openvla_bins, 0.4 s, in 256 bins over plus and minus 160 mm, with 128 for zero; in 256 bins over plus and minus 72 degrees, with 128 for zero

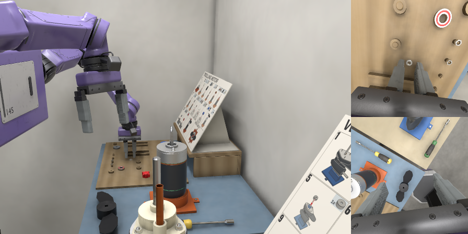R -164 14 714, 13 98 14, -66 19 -73, 94. L -198 164 1316, -1 96 26, -99 3 -14, 24. Base. Camera 535, 0 -97 -26

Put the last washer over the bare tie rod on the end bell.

128 128 128 128 128 128 255 128 134 129 128 128 128 64 128 128 128
